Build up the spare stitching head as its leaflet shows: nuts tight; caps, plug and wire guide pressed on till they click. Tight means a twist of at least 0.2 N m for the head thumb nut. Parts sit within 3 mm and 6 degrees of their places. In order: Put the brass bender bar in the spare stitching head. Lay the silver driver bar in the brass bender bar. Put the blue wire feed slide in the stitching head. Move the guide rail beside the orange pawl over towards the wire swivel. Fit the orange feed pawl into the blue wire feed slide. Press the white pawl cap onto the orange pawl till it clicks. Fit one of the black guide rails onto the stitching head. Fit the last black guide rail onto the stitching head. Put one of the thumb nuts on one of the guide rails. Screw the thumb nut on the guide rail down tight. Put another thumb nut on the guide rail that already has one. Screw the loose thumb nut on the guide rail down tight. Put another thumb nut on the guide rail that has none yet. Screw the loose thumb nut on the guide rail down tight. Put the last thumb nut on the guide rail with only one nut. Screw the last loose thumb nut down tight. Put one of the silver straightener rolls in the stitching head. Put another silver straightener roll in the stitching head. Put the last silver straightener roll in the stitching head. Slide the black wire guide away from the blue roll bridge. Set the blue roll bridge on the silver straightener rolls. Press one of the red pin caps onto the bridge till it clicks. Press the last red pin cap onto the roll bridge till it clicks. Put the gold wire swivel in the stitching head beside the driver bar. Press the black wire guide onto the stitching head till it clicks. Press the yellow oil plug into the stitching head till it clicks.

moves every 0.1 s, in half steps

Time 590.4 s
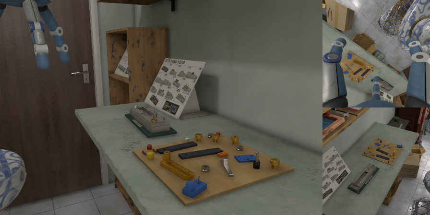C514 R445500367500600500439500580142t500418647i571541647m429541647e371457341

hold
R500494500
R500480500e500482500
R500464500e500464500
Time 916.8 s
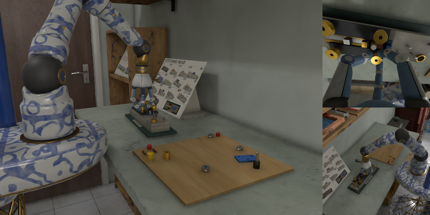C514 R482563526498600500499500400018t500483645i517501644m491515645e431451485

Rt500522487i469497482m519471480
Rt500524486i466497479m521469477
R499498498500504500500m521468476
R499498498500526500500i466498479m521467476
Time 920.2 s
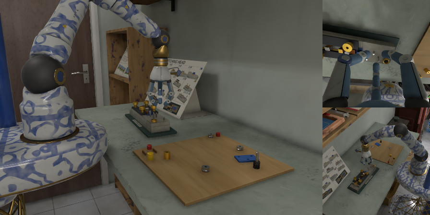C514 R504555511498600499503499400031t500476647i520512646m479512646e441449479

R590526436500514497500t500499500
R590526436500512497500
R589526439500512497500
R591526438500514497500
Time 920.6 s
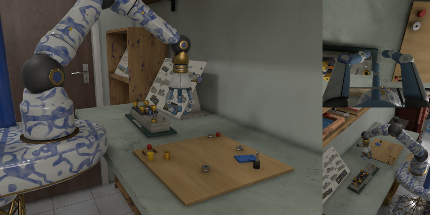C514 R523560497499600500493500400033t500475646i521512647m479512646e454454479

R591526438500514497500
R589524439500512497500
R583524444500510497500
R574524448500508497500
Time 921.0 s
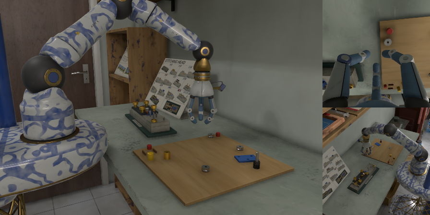C514 R542566484500600500485500401033t500475646i521512647m479512646e468463477

R556520461
R535516477502502499500
R516512488
R506508495
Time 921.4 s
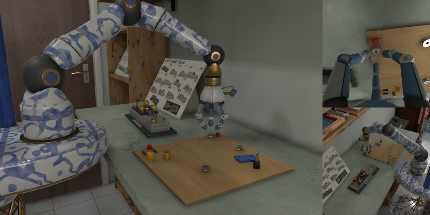C514 R548569480500600501483500401033t500475646i521512647m479512646e475468475

R502504499
R500502500
hold
hold
R498508501497502500500
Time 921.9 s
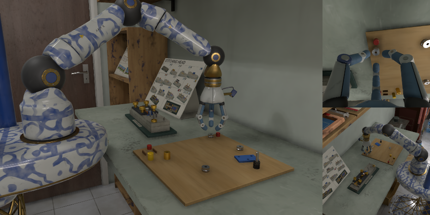C514 R548570480500600501483501401033t500475646i521512647m479512646e476468475

R500518503
R500524503
R500526500
R500524500
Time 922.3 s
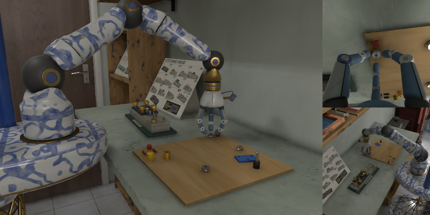C514 R548575480500600499483499402033t500475646i521512647m479512646e477471476

R500518500t500503500i498499500m502499500
R500510500t500505500i496497500m504498500
R500506500
Rt500505500i496497500m504498500
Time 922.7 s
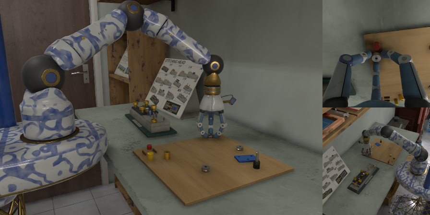C514 R548578480500600499483499402026t500479646i518510647m481511646e478472477

Rt500505500i496498500m504498500
Rt500505500i495498500m504498500
Rt500505500i495498500m504498500
Rt500501500i499499500m501500500
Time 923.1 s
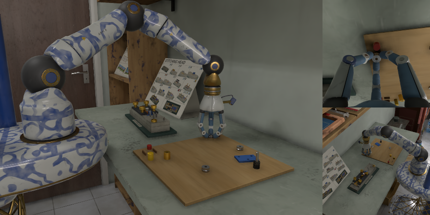C514 R548578480500600499483499402019t500484647i515509647m484509647e478472477

Rt500504498i494496497m506497497
Rt500508496i489493494m511494494
Rt500511494i485492491m514492492
Ri486492492
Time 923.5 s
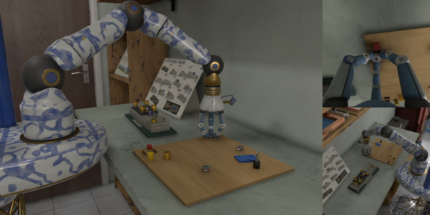C514 R548578480500600499483499402016t500485646i514508647m486508646e478472477

hold
R500498500
R500490500
R497480500
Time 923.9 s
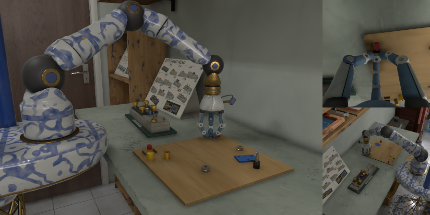C514 R548577480500600499483499402016t500485646i514508646m485508646e477472477

R488468507500498500500
R472460516500494500500e467472509
R447462532500488500500
R426466547500482500500
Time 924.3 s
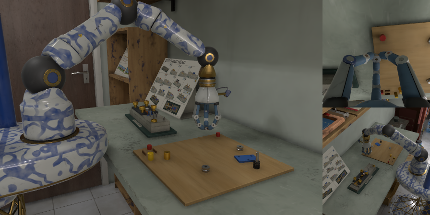C514 R542570484501600500487500401016t500485646i514508646m485508646e471466478

R414472556498476501500
R410476557498474501500
R410478557498472501500
R410478557500472503500
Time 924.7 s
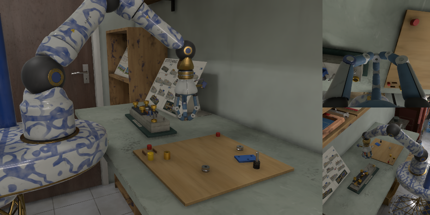C514 R524564496502600499506499400016t500485646i514508646m485508646e456456479

R410478557500472503500
R412480555498474501500
R420482549498478501500
R430486544500482500500
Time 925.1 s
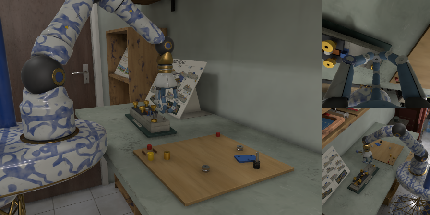C514 R505560507501600499524499403016t500485646i514508646m485508646e444450479

R449492532500490500500
R465496521500494503500
R483502510
R494506505
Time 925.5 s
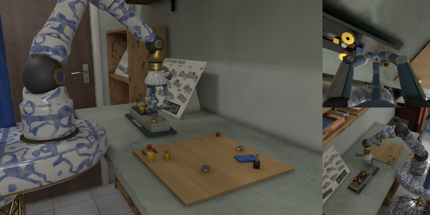C514 R497559512501600499530499405016t500485646i514508646m485508646e439448478

R498506501500500500500
hold
hold
hold
R502502499
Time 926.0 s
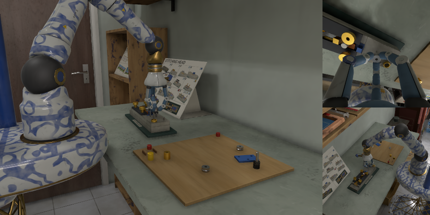C514 R497560512501600499530499405016t500485646i514508646m485508646e439449479

R502504496
R502506496i488491493
R502508499
R500514500
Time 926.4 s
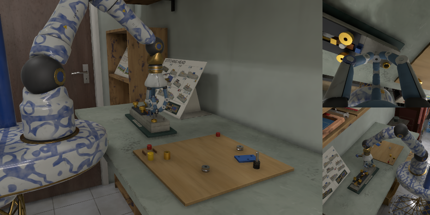C514 R497561512501600499530499405016t500485646i514508646m486508646e440449479

R500516500
R500510500
hold
hold
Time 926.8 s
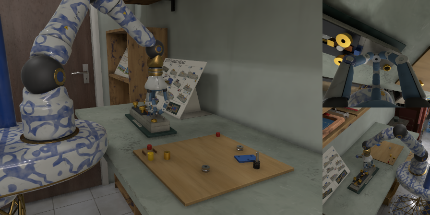C514 R497563512501600499530499405016t500485646i514508646m486508646e441450480

R500504500
R500510500
R500512500
R500510500t500507497i490494495m509494496
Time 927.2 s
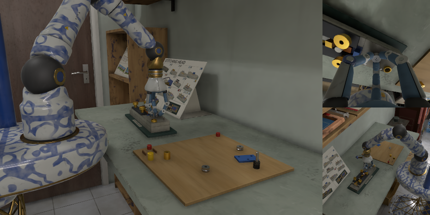C514 R497565512501600499530499405016t500485646i514508646m486508646e441451481

R502508499t500503499i496498499m503498499
R502508499t500499500i501500500m499500500
Rt500499500i501500500m499501500
Rt500498499i502501499m499501499
Rt500498500i502501500m499502500
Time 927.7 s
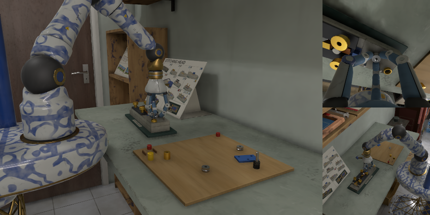C514 R497567512501600499530499405020t500482646i516509647m483509646e442451482

Rt500495500i505503500m496503500
Ri504502500m495504500
Rt500496500i503502500m495504500
Rm496504500
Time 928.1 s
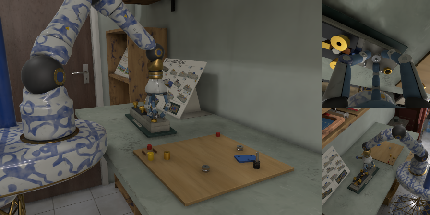C514 R497567512501600499530499405030t500477646i520511647m479511646e442451482

Rm498503501
hold
Ri499500500m499501500
Rt500504499i494497498m505498498
Rt500508497i490494495m510495496
R500496500t500510496i488493494m513494495
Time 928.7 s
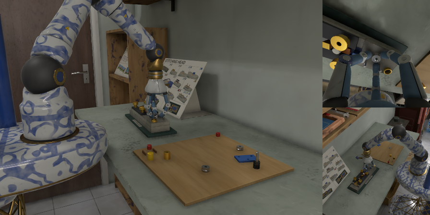C514 R497567512501600499530499405024t500480645i516509645m480511645e442451482

R500480500t500497502i504503502m500501502
R500460497t500492502i509505503m495504503
R510436487t500491502i510506503m493505503
R525426477500502500500t500496501i505503501m495505502
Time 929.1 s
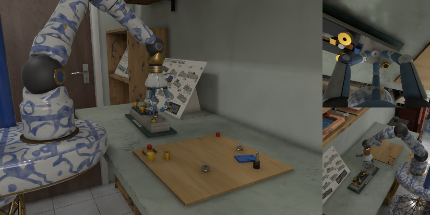C514 R498559511501600499530499405031t500476646i520512646m480512647e440448478

R548442457500504500500i501501500m498501500
R565472440500504500500t500501500i499499500
R576498431500504500500m501499500
R578514430500506500500m501499500
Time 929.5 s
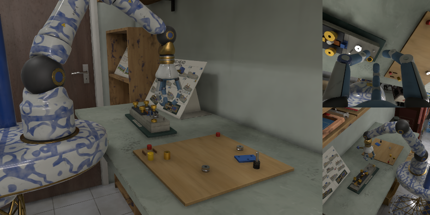C514 R511551500501600500527499404034t500475647i521512647m478513647e445446473

R578522430500506500500
R579522432500506500500
R578522430500506500500
R577522429499506498500
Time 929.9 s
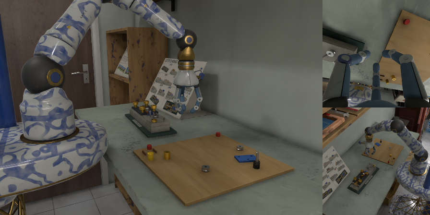C514 R528556485500600500523500403033t500476647i521512647m479512647e458451472

R576522431500506497500
R576522431502506499500
R578522430
R578520430499504498500
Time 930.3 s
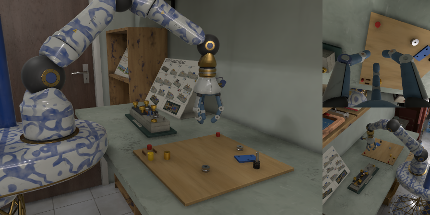C514 R544561470500600500519500402033t500476647i521512647m479512647e472459468

R578520430499506498500
R576522431500506497500
R568522437
R558518447502502499500
